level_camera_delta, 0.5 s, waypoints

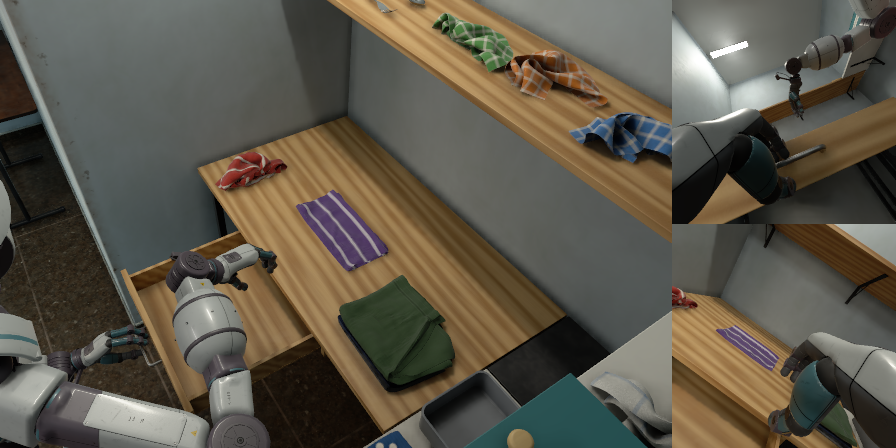R -197 1187 970, 27 94 22, 72 -35 59, 61, tips 21 17 153, 30 99 154, 6 99 155. L -561 1475 919, 91 32 27, -29 94 -17, 34, tips 21 -32 154, 30 -85 154, 5 -87 155. Base. Camera 2212, 2 71 70, 100 -2 0

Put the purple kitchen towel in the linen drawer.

R506500502t500500500i500499500m500500500 L440440520503508509515t500508499i500492500m501493499 B500500500
